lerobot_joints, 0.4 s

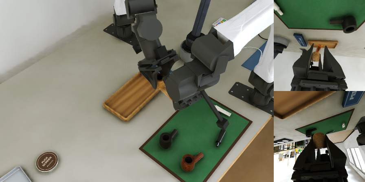R joints 53 6 106 32 77 -17, 283 42 111, 16 60 -79, -97 26 0, 36. L joints 21 1 108 67 56 -85, 311 143 106, -14 -54 -83, 96 -28 2, 35. Camera 782 394 772, -49 -44 -75, -63 78 -4
{"right_j1.pos": 53.4, "right_j2.pos": 6.0, "right_j3.pos": 105.8, "right_j4.pos": 31.9, "right_j5.pos": 77.0, "right_j6.pos": -17.5, "right_grip.pos": 49, "left_j1.pos": 20.6, "left_j2.pos": 1.0, "left_j3.pos": 108.0, "left_j4.pos": 66.7, "left_j5.pos": 56.2, "left_j6.pos": -84.7, "left_grip.pos": 47}

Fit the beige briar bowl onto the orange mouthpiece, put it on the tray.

{"right_j1.pos": 53.4, "right_j2.pos": 5.8, "right_j3.pos": 106.2, "right_j4.pos": 31.8, "right_j5.pos": 77.7, "right_j6.pos": -16.4, "right_grip.pos": 42, "left_j1.pos": 13.8, "left_j2.pos": 0.9, "left_j3.pos": 107.3, "left_j4.pos": 71.4, "left_j5.pos": 56.5, "left_j6.pos": -92.0, "left_grip.pos": 47}
